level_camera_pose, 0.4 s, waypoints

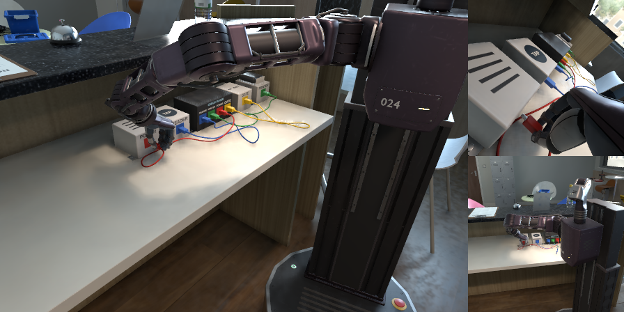R -189 459 828, -4 100 7, 61 -3 80, 6, tips 16 29 105, 18 49 107, 4 45 105, -11 39 102, -23 41 92. Base. Camera 1257, 2 51 86, 100 -4 0
R453615457496600507561497580006t500500500i500500500m500500500r500500500l500500500 B500500500

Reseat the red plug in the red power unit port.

R454615456496600506561497580000t499515495i499488496m500495498
